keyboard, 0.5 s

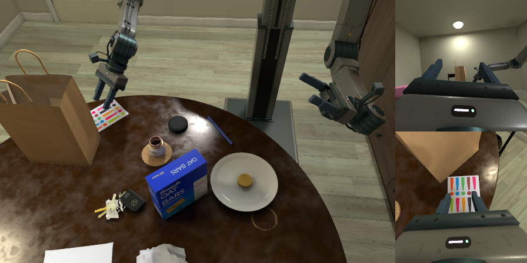R -358 748 748, -47 75 -46, -70 0 72, 50. L 269 545 575, -86 -50 9, 1 16 99, 90. Camera 820, -2 78 63, 100 3 0

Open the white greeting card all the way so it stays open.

R> a4 f14 s2 e1
